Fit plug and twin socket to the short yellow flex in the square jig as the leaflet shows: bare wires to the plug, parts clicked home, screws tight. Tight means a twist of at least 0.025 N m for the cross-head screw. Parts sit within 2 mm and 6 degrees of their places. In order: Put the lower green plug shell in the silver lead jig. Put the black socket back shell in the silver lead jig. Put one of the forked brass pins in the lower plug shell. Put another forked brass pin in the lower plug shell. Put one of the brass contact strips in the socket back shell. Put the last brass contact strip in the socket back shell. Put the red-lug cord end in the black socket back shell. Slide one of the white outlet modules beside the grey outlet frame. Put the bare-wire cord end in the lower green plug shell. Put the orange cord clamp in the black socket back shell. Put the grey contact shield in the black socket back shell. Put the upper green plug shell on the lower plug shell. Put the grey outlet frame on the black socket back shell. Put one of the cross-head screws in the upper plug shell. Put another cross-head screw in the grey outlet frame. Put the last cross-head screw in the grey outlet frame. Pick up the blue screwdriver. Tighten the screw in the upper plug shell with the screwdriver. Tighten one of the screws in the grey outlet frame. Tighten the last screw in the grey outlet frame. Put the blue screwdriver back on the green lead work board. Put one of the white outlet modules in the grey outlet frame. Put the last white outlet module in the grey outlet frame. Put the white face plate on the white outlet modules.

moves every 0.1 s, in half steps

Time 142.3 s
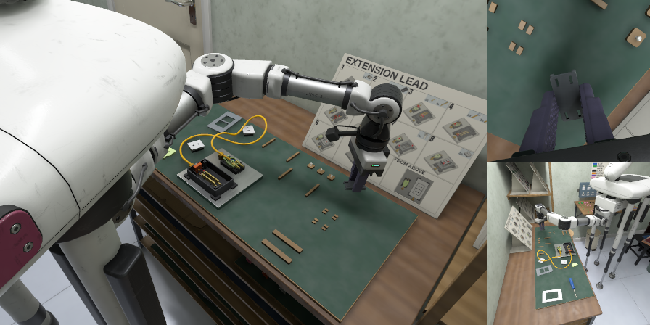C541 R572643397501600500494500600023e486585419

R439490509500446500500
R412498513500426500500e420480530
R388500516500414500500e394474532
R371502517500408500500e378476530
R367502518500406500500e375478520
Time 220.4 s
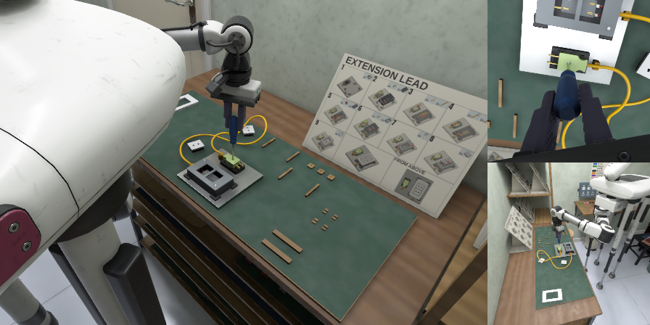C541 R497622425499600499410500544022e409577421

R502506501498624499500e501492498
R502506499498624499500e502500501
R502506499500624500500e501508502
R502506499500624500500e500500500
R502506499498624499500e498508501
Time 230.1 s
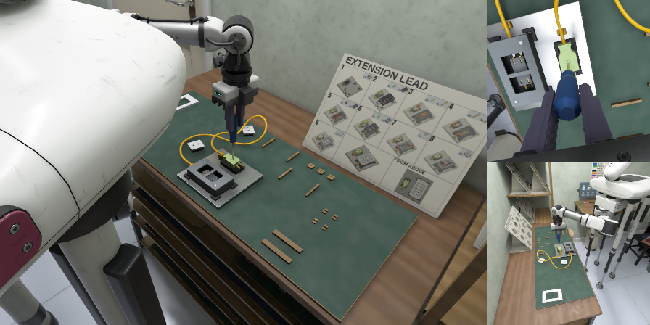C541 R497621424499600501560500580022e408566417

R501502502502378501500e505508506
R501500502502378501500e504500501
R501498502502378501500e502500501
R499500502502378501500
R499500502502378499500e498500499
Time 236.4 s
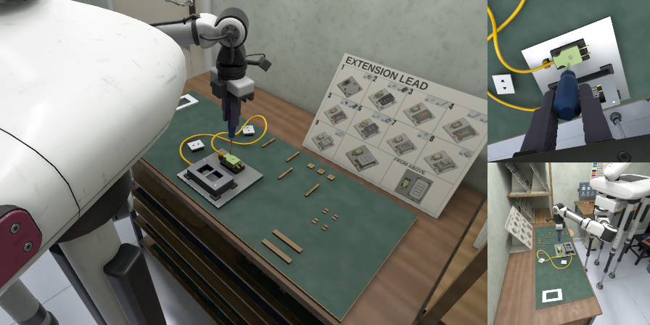C541 R495618424500600501571500429022e406575419

R486500498502384499500e482458478
R486500498502382499500e485454474
R487500496502382501500
R484500497502382501500e489486488
R486500498502382499500e489488488
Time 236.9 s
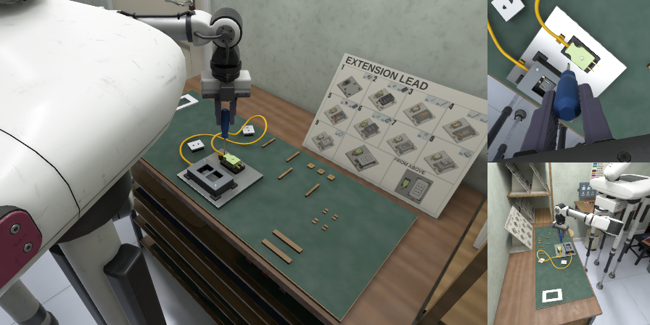C541 R491617424499600501597500526022e402566414

R485500500502382499500e488498492
R486500498502382501500e490492491
R486500498502382501500e491502495
R486500498502382501500e490498493
R487500496502382501500e489508497
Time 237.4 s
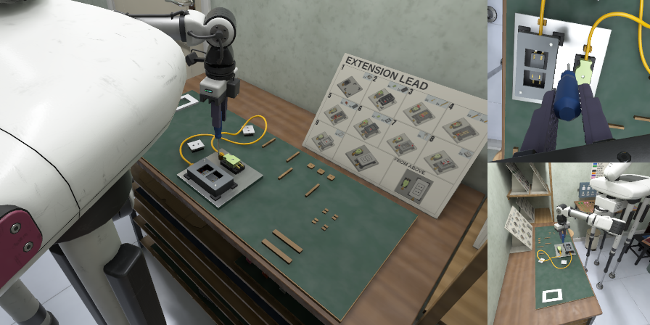C541 R487617423499600500525500597022e399565412

R487500496502382501500e488498492
R486500498502380501500e487504494
R486500498502380501500e486496490
R486500498502382501500e486504492
R486500498502382501500e485494487
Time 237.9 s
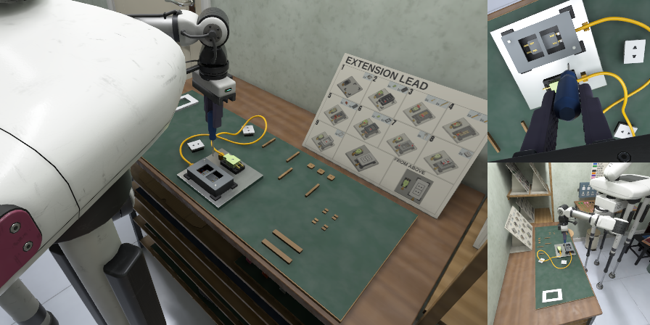C541 R484617423499600499428500569022e396565410

R486500498502382499500e484506491
R486500498502382501500e484504491
R489500497502382501500e486504492
R488500498502382501500e485498487
R486500498502382499500e484498485
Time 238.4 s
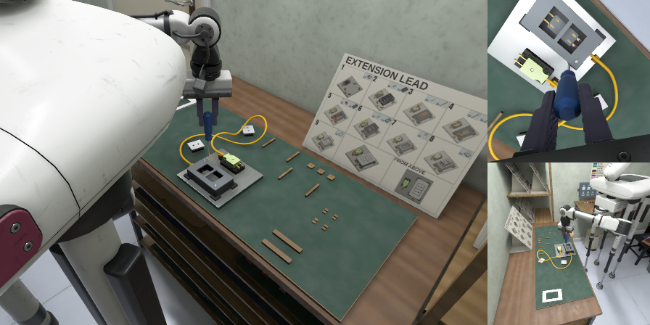C541 R480617422500600498404500471022e392565407

R486500498502384499500e485504489
R488500498502390501500e486500490
R492500498502410501500e491488487
R494500498502432501500
R494504498500460500500
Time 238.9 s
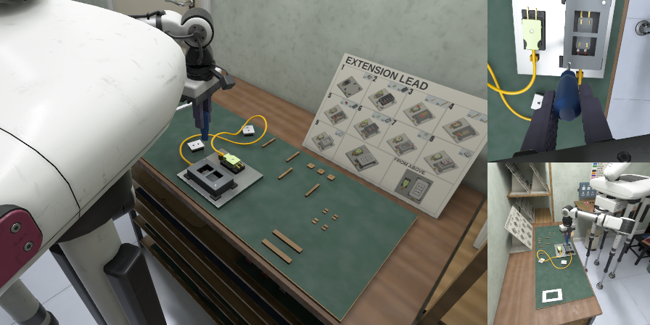C541 R478617422502600499460500408022e389563403

R496508501500482500500
hold
hold
hold
R500502500500490500500
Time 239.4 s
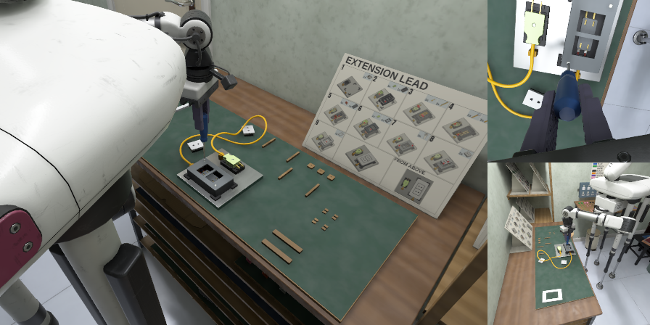C541 R477618422502600499467500406022e388563403

R500504500500478500500
R500506500500476500500
R499508502501480498500
R499508502
R500508500500496500500
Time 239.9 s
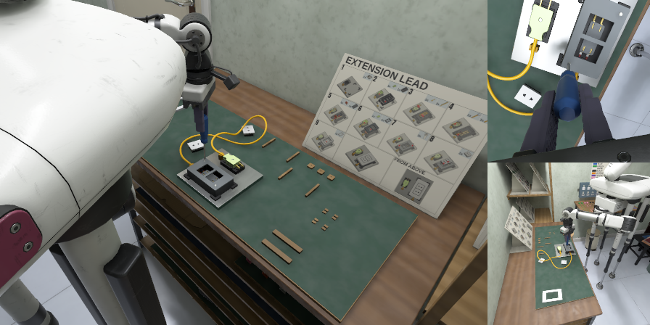C541 R477620422502600500483500401022e388561402

hold
hold
hold
R500506500500500500500
R500506500500506500500
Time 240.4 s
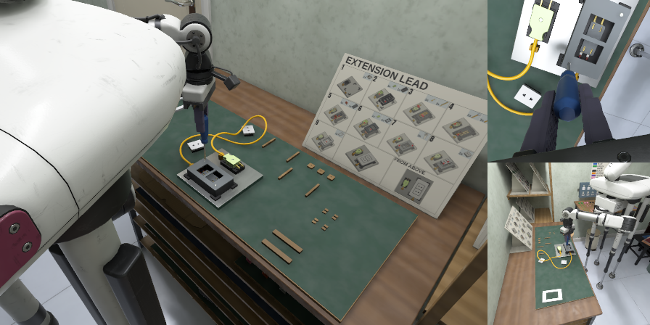C541 R477620422502600500484500401022e388561402

R500506500500546500500
R499506502498592501500e499542523
R501506502498618501500
R501506502498624501500e506556529
R501506502498626501500
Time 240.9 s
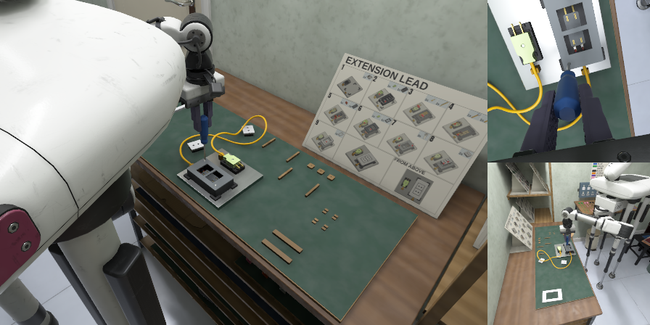C541 R477620422502600498421500439022e388571407

R501506502498626501500e509546524
R503506503499624502500e507512511
R502506501500624500500e508506507
R502506501500624500500e506494502
R502504501500624500500e506494502
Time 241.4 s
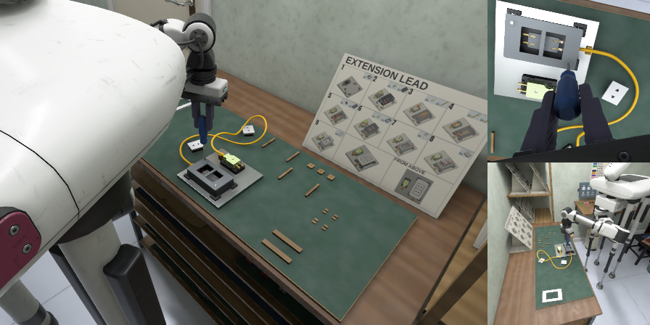C541 R478620422500600498409501542022e390576410

R502506501500624500500e504490499
R502504499498626499500e504498501
R502504499498626501500e502494501
R501504498498624499500e502502501
R501504498498624499500e498502499
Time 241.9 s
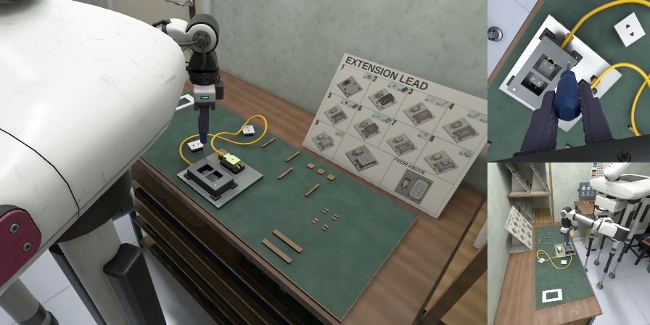C541 R478620422498600499496500600022e391575410

R500504500498624499500e497516503
R500504500498624499500e497500497
R498504499498624499500e494508498
R498504499500624500500e492498493
R498504499498624499500e494510498
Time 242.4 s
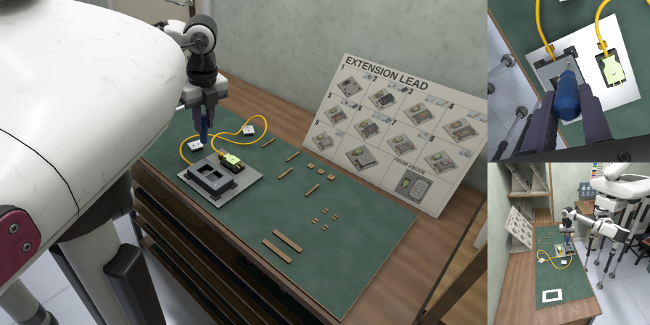C541 R478620421499600501587500549022e390576410

R498504499498624499500e492500493
R498504499498626499500e494512498
R498504499498626499500e493504496
R498504501498624501500e496512501
R498504501498624501500e498530508
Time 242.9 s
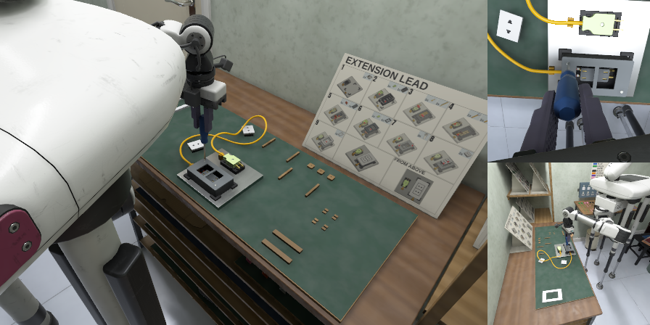C541 R478620421501600502584500445022e389577409

R497504503498616499500e501544511
R499498502498576499500
R499494502500524500500
R502492499502458501500
R501496498502408501500e498454487
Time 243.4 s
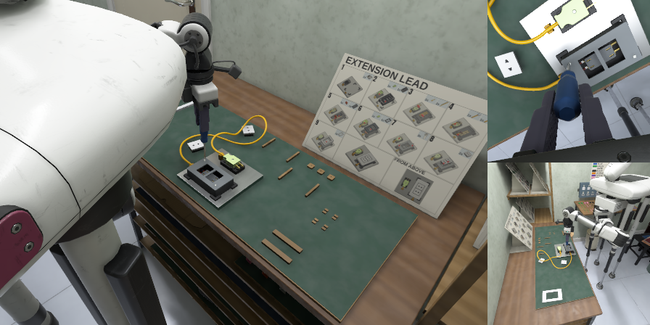C541 R477620421502600501554500416022e389581411

R501500498502384501500
R501500498502378501500e500442481
R502500499502376499500
R502498501502376499500
R502500501502378499500
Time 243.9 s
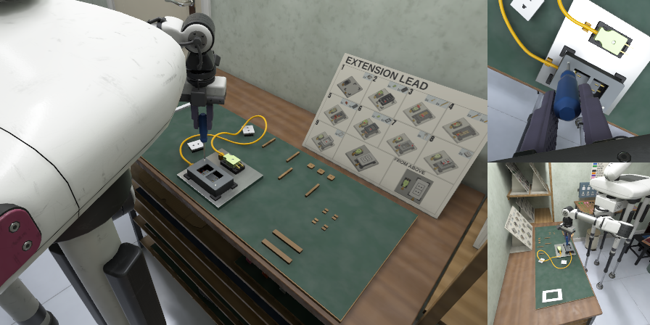C541 R478619421500600502600500507022e389568406

R502500501502378501500e509484499
R504500501502378501500e508500507
R504500501502378501500e506502506
R501500502502378501500e504494501
R499498502502378501500e502494499
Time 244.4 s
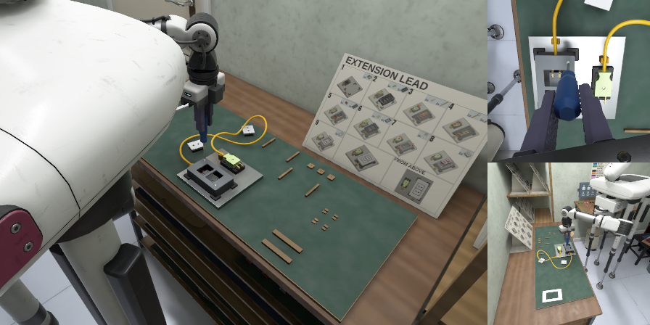C541 R478620422498600500540500592022e391565406

R499498502502378501500e501502502
R499500502504378501500e500498500
R499500504504378501500e499508504
R499500504502376501500
R499500502502376499500e495502496
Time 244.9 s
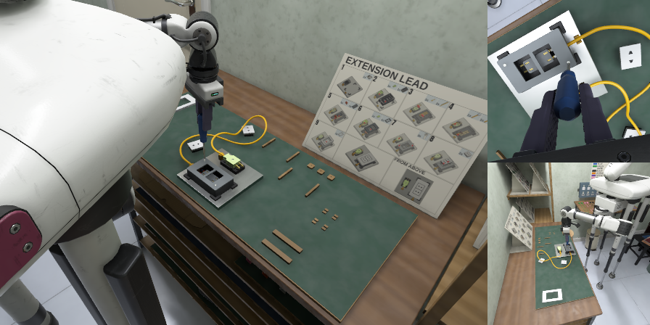C541 R478619422498600498437500578022e391565406

R498500501502378499500e494500494
R498500499502378499500e492506498
R498500499502378501500e494504498
R498500499502378501500e495500496
R496500499502378501500e494496492
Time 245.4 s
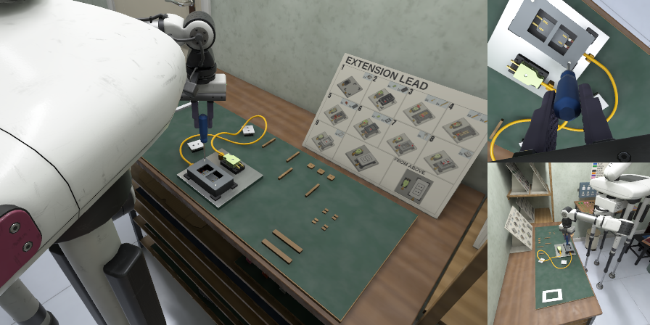C541 R478619422501600498402500480022e389566405

R496500499502376501500e493504496
R499500498502376501500
R499500498502378499500e496494493
R499500498504386499500e496492493
R500500500502426501500
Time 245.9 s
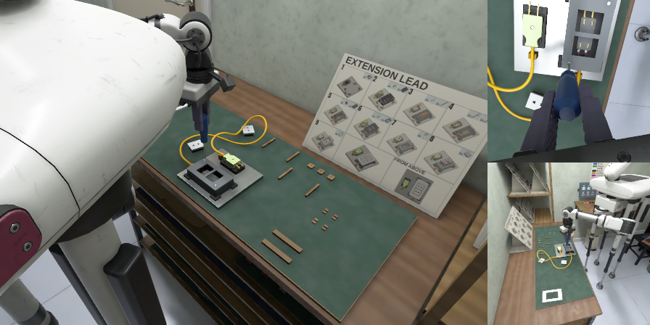C541 R477619422502600500471500404022e388564403

R500500500500470500500
hold
hold
R500506500500500500500
R500512500500506500500
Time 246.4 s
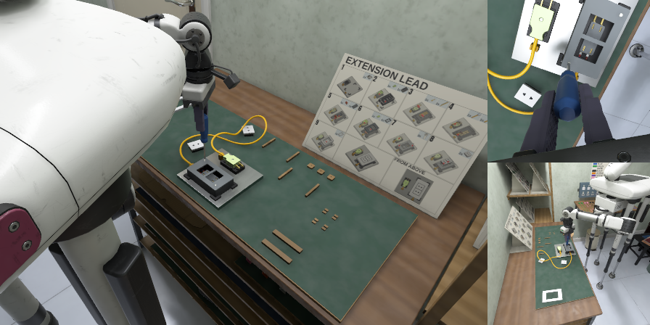C541 R477620422502600500484500401022e388563403

R499510502499548502500
R499506502499594502500
R501506502498618501500e503554526
R501506504498622501500
R501506504498624501500
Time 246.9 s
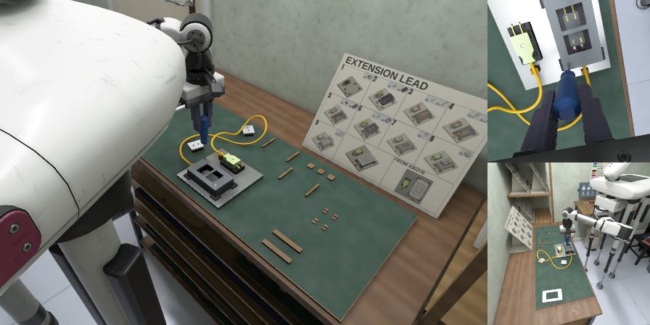C541 R477620422501600498421500439022e389574408

R501506502498624499500e507522512
R501506502500624500500e506506506
R502506501500624500500e506492502
R504506501500626500500e507498504
R502506501500624500500e505484497
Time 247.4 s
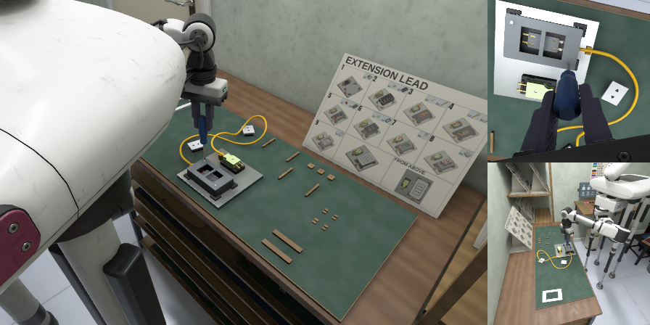C541 R478620422500600498409501542022e390576410

R502504501500624500500e504498501
R502504501500624500500e502492499
R502504501498626499500e503504503
R502504499498624499500e498498499
R501504498498624499500e498508501
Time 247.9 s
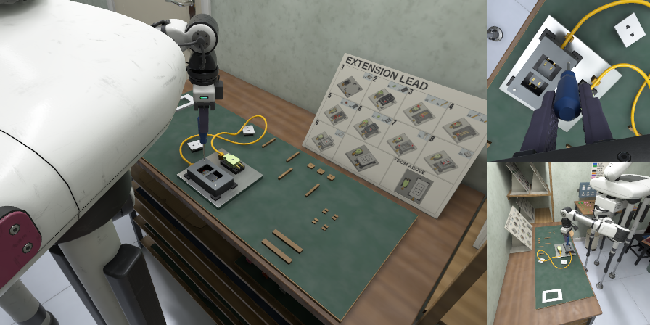C541 R478621422498600499496501600022e391575410

R501504498498624499500e495498496
R499504498498624499500e496514501
R499504498498624499500e493502496
R498504499498624499500e494510498
R498504499498624499500e494500494
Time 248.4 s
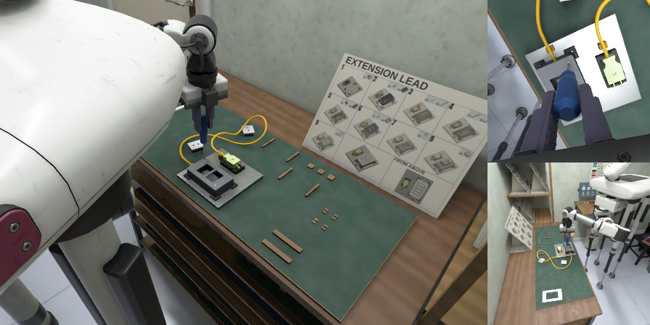C541 R478621421499600502587500549022e390576410

R498504499498624501500e494508498
R498504501498624501500e494496494
R498504501498624501500e494514500
R498504501496624499500e492512498
R498504501496624499500e494512498
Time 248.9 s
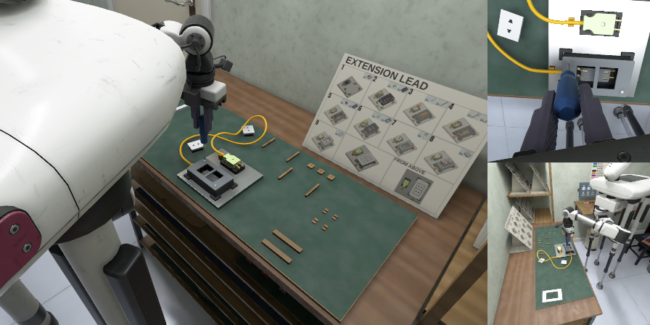C541 R477620421501600502584500445022e389577409

R498504501498616501500e499518504
R499498502498576501500
R499494502498524499500
R500492500500458500500e498478493
R501496498502408501500e498454485
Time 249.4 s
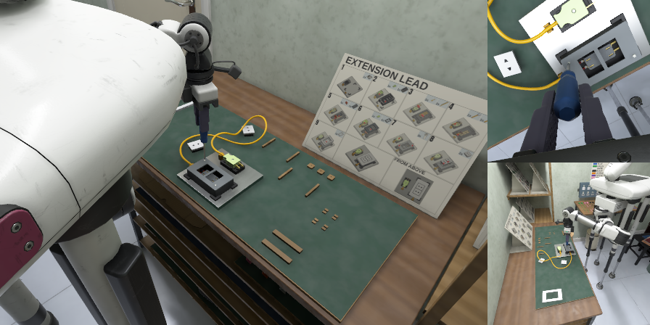C541 R477620421502600501554500416022e389578409

R503498497502382501500
R502500499502378499500
R502500501504378499500
R502500499502378501500
R502500499502378501500e507478496
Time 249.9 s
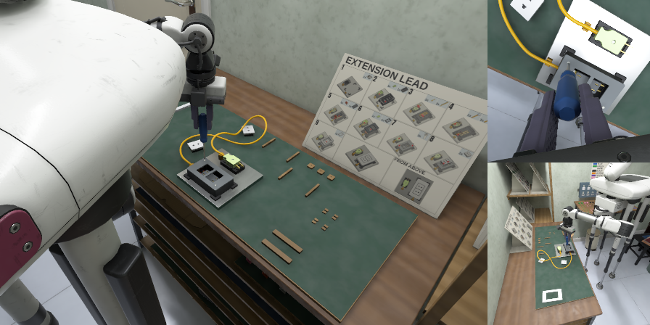C541 R478620421500600502600500506022e389567406

R502500501502378501500e506488500
R501500502502378499500e506496502
R501498502504378499500e505500504
R501500502504376501500e505498504
R501500502502376501500e505504506
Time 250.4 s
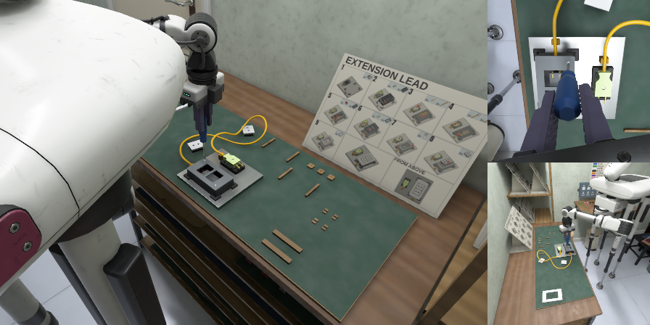C541 R478620422498600501540500592022e391565406

R501500502502378501500e501500502
R499500502502378499500e499506502
R499500502502378501500
R499500502502378501500e496500499
R498498501502376501500e496506499
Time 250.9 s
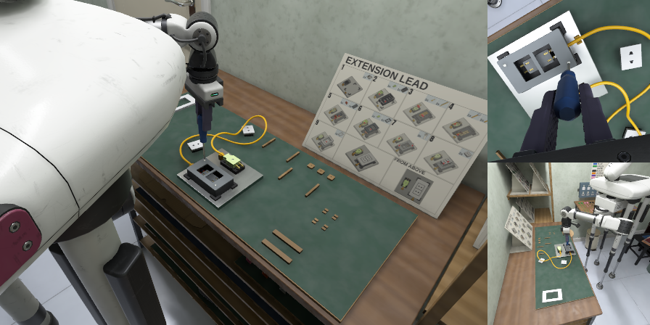C541 R478620422498600499437500578022e391565406

R498500501502376499500e493504496
R498500501502378499500e493504496
R498500499502378501500e495500496
R498500499502378501500e494508498
R498500501504378501500e495500496
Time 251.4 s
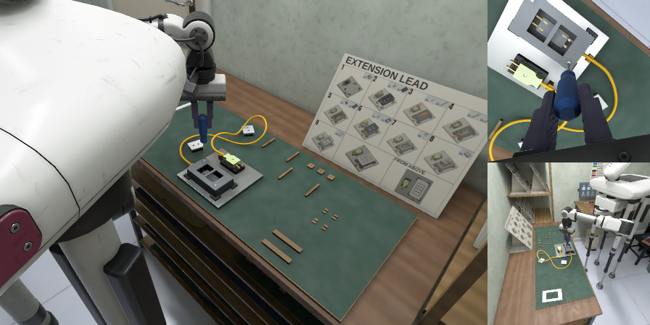C541 R478619422500600498402500480022e389566405

R496500499504378501500e492506498
R496500499502376501500e493502496
R499500498502376499500
R501500498502386499500
R501498498502426501500
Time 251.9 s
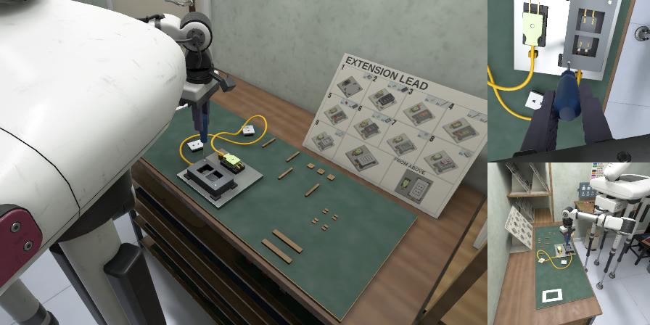C541 R477620422502600500471500404022e388562403

R501500498500470500500
R500500500
hold
hold
R500506500
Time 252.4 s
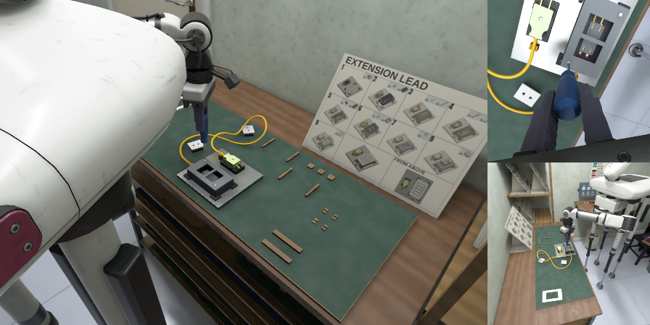C541 R477620422502600500484500401022e388561402

R498512499500508500500
R499510502500548500500e497524511
R499506502498592499500e498542520
R501506502498618501500
R501506502498624501500
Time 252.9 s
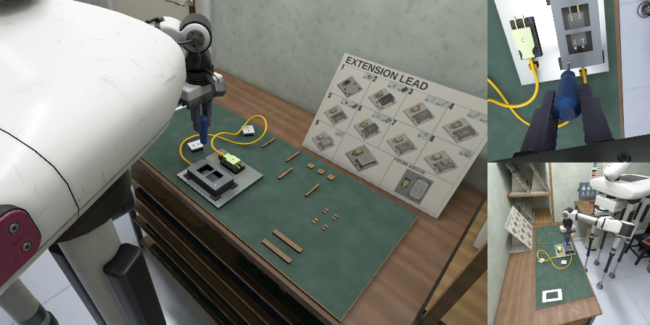C541 R477620422502600499428500431022e388568405

R501506502498624501500e508554528
R503506503498624501500
R504506501498624501500e507516512
R502506501498624499500e506506506
R502504501498624499500e502490499
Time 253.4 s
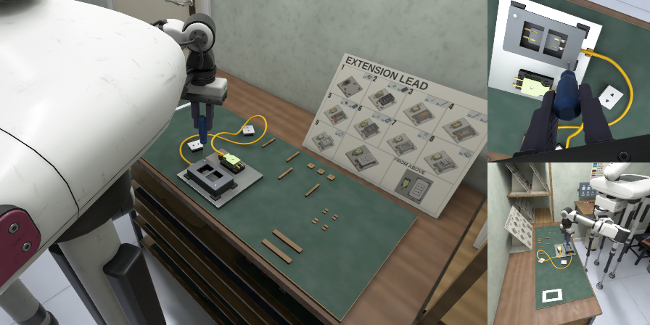C541 R478621422500600498405501532022e390576410

R502504501498624499500e505502504
R502504499498624501500e504492501
R502504499500624500500e505502504
R501504498500626500500e501494498
R501504498498626499500e501506502
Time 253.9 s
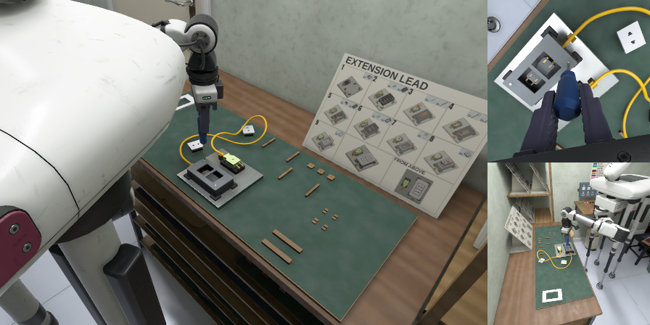C541 R478621422498600500485500599022e391575410

R501504498498624501500e499494498
R501504498498624501500e499506502
R499504498498624499500e495496494
R498504499498624499500e494508498
R498504499498624499500e494498494
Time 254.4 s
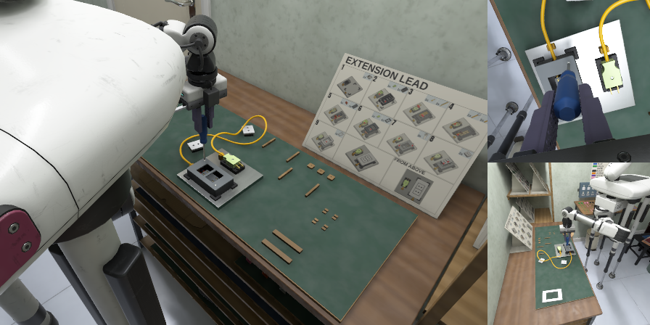C541 R478621421499600501581500559022e390575410

R498504499498624501500e496512501
R498504499498624501500e492506498
R498504499498624499500e494512498
R496504501498624499500e492498491
R498504501498624501500e492508498
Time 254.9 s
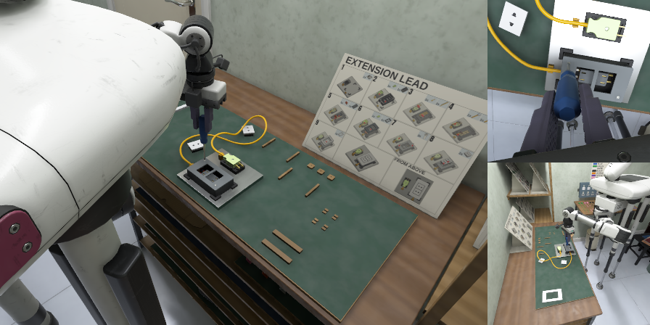C541 R477621421501600502589500455022e389577409

R498504501498624501500e498526506
R498504501498616501500
R498498501498576501500e503528509
R499494502499524502500
R502492501500458500500
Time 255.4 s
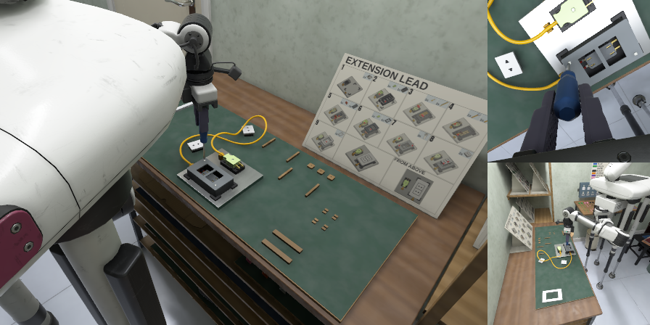C541 R477620421501600501547500412022e389582411

R502496499502408499500e498458487
R501500498502384499500e496444480
R501500496502378501500
R502500499502378499500
R504500501502378499500
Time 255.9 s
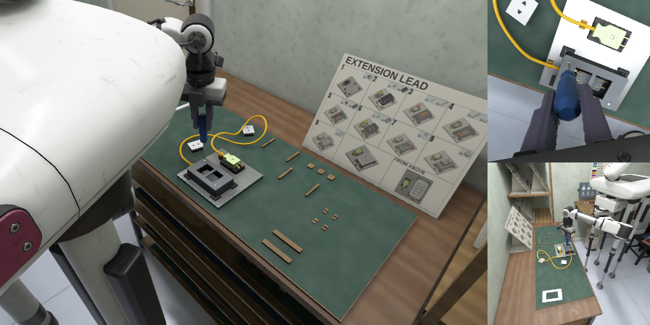C541 R478620421500600502600500495022e389570407

R502498501502378499500
R502498501502378501500e507478496
R502500501502378501500e508494502
R502500501502378499500e505500504
R501500502502376499500e503506505
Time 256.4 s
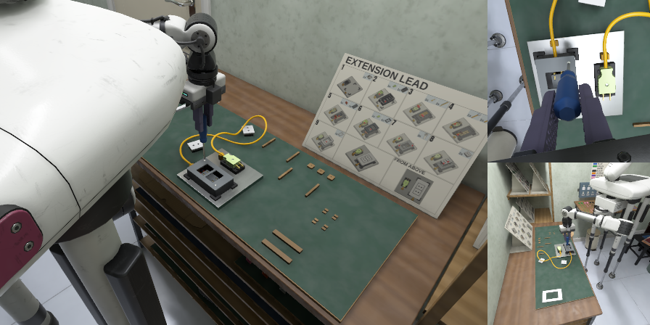C541 R478620421499600501550500587022e390566406

R501500502502376501500
R501500502502378501500e504498501
R499498502502378501500e501496498
R499500502502378499500e497510503
R497500503502378501500e498502499
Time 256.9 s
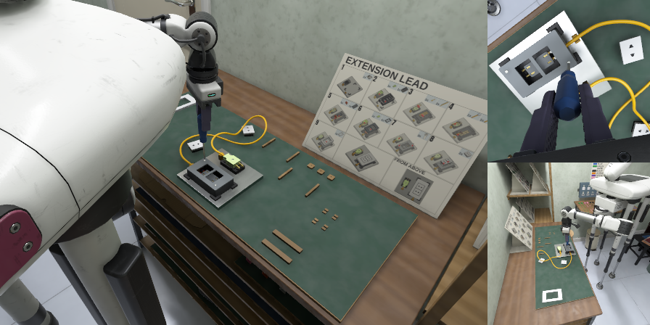C541 R478620422499600499446500584022e391565406

R498500501502378501500e496508501
R498500501502376501500e496506499
R498500501502376501500e495500496
R498500501502378501500e494498494
R498500499504378501500e494492492
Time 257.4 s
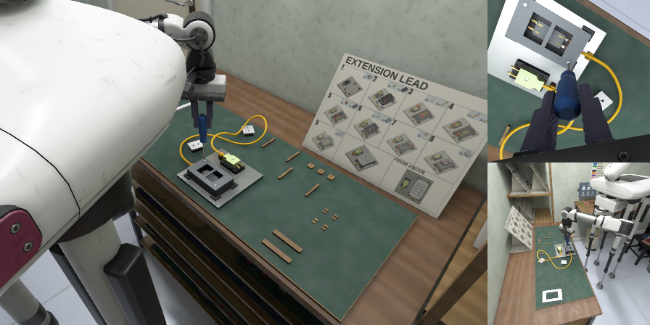C541 R477620422500600498400500491022e390566405

R499500498504378499500e493490489
R499500498502378499500e492508498
R496500499502376499500
R498500499502376501500e496492493
R499498498502386501500e499486491
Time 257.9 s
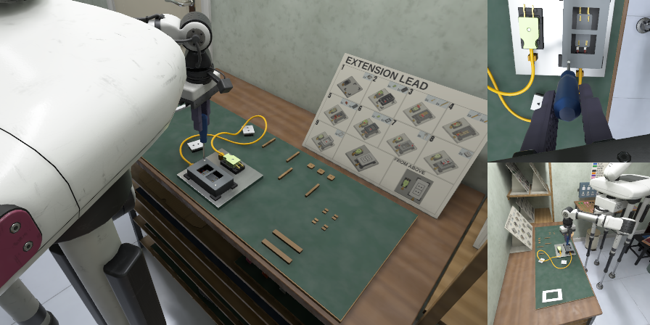C541 R477620422502600499463500407022e388564403

R501500498501426498500
R500500500500470500500
hold
R500500500
R500502500
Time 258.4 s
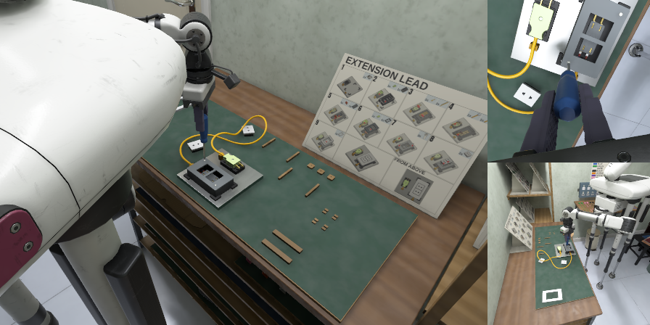C541 R477620422502600500484500401022e388563403

R500510500
R500516500500508500500
R500512500500548500500
R501510502500592500500
R501510502498618499500
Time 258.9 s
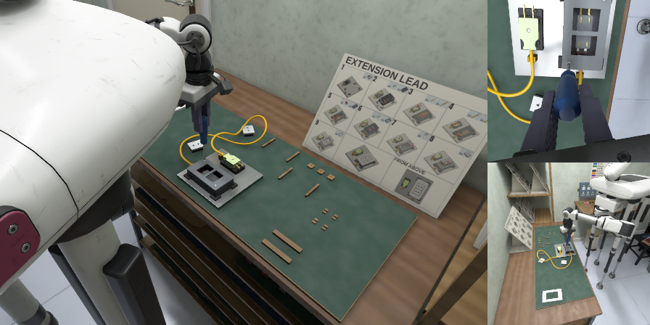C541 R477621422502600499445500416022e388568405

R501510502498624501500e504556526
R503510503498624499500e508550523
R503510503498624501500e508526515
R503510503498624501500e507516511
R504510501498624499500e505502504
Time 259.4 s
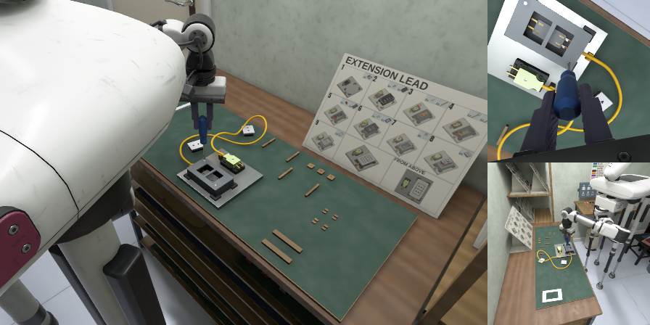C541 R478621422500600498401500510022e390577410

R502510499498626499500e503502503
R502510499498626499500e503486497
R502510499498624501500e503502503
R502510499496624501500e504496501
R501510498496624501500e503508505
